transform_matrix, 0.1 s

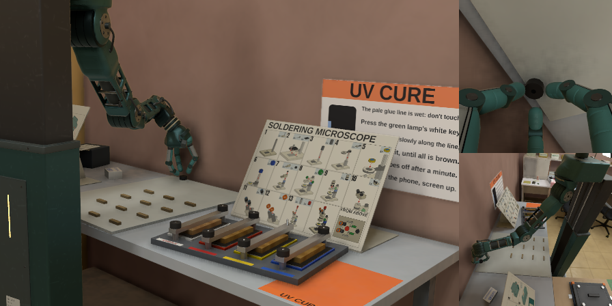R 621 73 43, 16 -3 -99, -29 95 -8, 29, tips 0 -23 152, 20 11 151, -19 11 151. Base. Camera -1015 -1041 467, 86 48 -18, 49 -87 2
matrix: -0.943 -0.290 0.165 0.621 -0.300 0.953 -0.034 0.073 -0.147 -0.082 -0.986 0.043; gripper: 0.029; thumb: 0.000 -0.023 0.152; index: 0.020 0.011 0.151; middle: -0.019 0.011 0.151
base: 0.000 0.000 0.000

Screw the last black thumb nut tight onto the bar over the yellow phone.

matrix: -0.931 -0.284 0.230 0.624 -0.302 0.952 -0.047 0.072 -0.206 -0.113 -0.972 0.036; gripper: 0.030; thumb: 0.000 -0.025 0.153; index: 0.022 0.012 0.153; middle: -0.021 0.012 0.153
